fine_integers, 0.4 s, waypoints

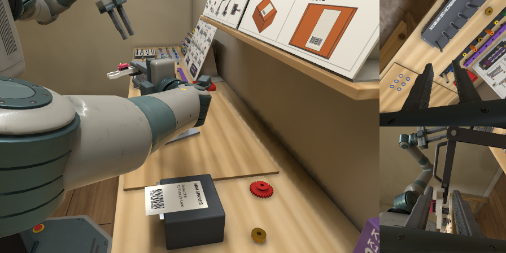R 452 -4 234, -46 89 0, 0 1 -100, 36. L 372 548 247, 37 2 -93, 55 80 24, 36. Camera 522 -689 433, 9 88 -47, 99 -10 0
45199,-416,23352,-15334,-3733,3671,3627,37192,54798,24725,8667,26399,1980,3609

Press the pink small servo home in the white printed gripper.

44633,797,23303,-15335,-3723,3666,3627,37203,54805,24719,8669,26396,1978,3609
